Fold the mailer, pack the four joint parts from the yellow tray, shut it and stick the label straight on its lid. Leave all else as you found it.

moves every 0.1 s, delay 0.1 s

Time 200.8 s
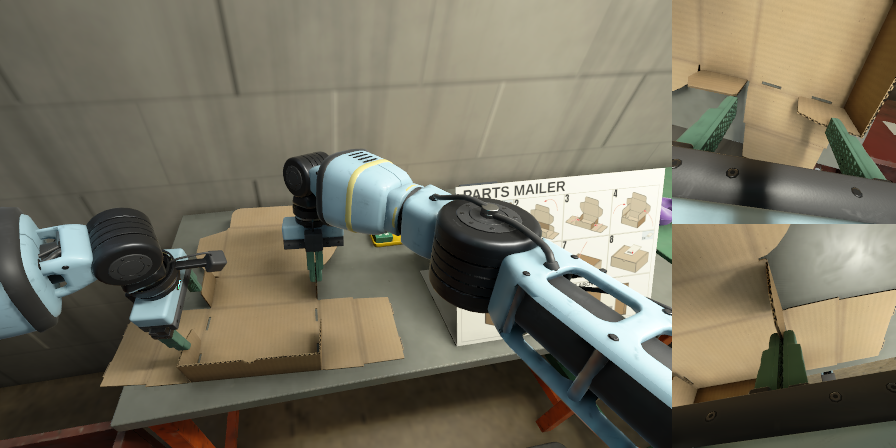C540 R490619354502597474600500510002e539556310 L436615330498598520509520403094e380548268 E490540

R501501497509501500500
R501501495514500501500e540492511
R501501493517500501500e539489509
R502502491518501501500
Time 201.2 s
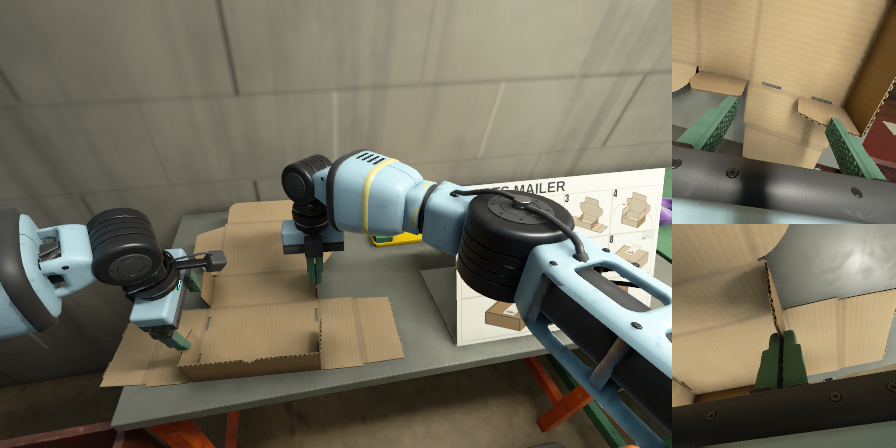C540 R490619352501599486600500510002e549554313 L436615330498598520509520403094e380548268 E490540

R502504489520501502500
R502505489520501502500
R502506489520500502500
R502507490519500501500
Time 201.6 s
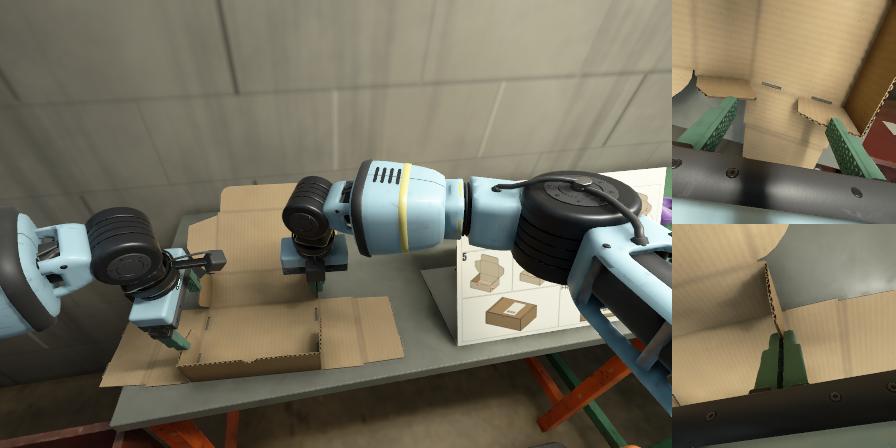C540 R490619347498599516600500509003e563551314 L436615330498598520509520403094e380548268 E490540

R502508490518501501500
R501509491517501501500e502499500
R501509492514500501500
R501508495509500500500
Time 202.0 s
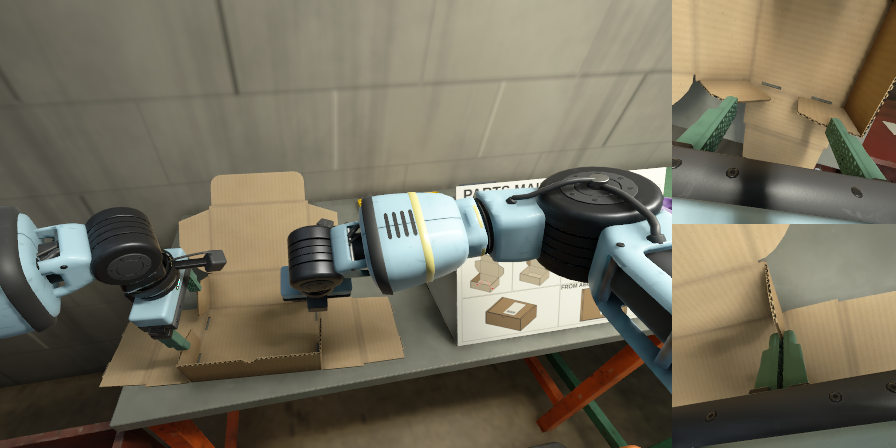C540 R491621343496590544600500509003e567550314 L436615330498598520509520403094e380548268 E490540

R501506497503501500500
R501505499500501500500
hold
hold
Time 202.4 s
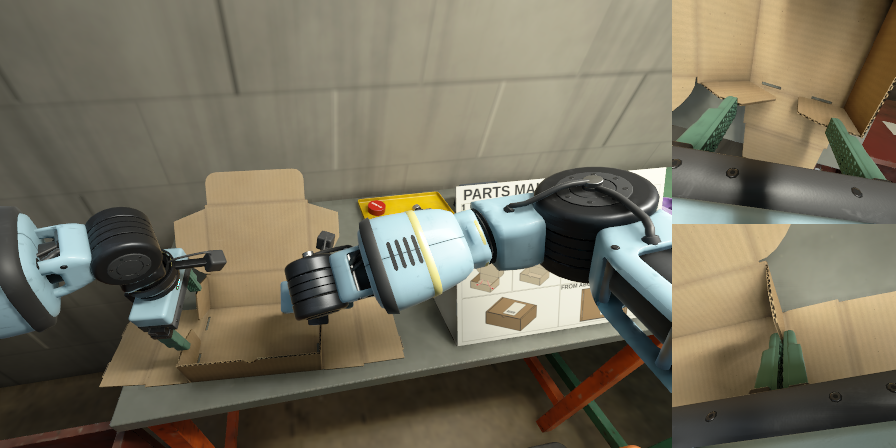C540 R491622342495585552600500509002e567550314 L436615330498598520509520403094e380548268 E490540

R501504500499501499526
hold
R500503500499500500500
hold
